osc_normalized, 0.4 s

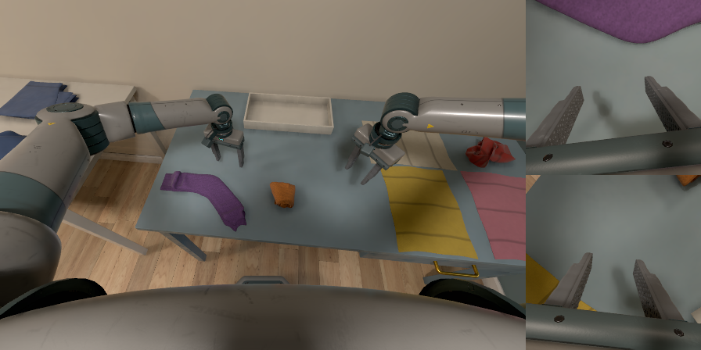R 503 -311 989, 1 0 -100, 84 55 0, 60. L 626 135 888, -1 0 -100, 31 95 -1, 90. Base. Head 0 58. Camera 127 3 1583, 53 0 -85, 0 -100 0

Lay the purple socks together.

[-0.002, -0.005, -0.001, 0.000, 0.000, 0.000, 0.06, -0.001, -0.004, 0.002, 0.000, 0.000, 0.000, -0.40, 0.039, 0.096, -0.016, 0.000, 0.000]
